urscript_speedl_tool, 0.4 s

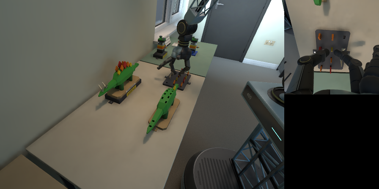R 246 480 867, -1 100 -1, -89 0 46, 12, tips 0 -19 176, 30 124 157, 0 17 178, -30 125 157. Base. Camera 569, 2 61 79, 100 -2 0

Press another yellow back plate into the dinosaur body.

speedl(in_tool([-0.033, 0.007, 0.098, 0.02, 0.00, 0.00]), a=5)
rq_move(234)
set_thumb([0.000, 0.000, 0.000])
set_index([0.000, 0.002, -0.003])
set_middle([0.000, 0.000, 0.000])
set_ring([0.000, 0.000, 0.000])
set_base([0.000, 0.000, 0.000])
